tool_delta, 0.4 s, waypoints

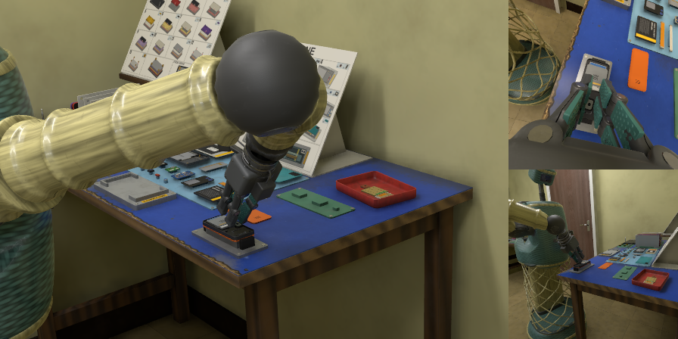R -72 574 1469, -36 80 48, 80 -1 60, 14. Base. Camera 645, -2 32 95, 100 6 0

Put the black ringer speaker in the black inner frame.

R492500509500500500496 B500500500
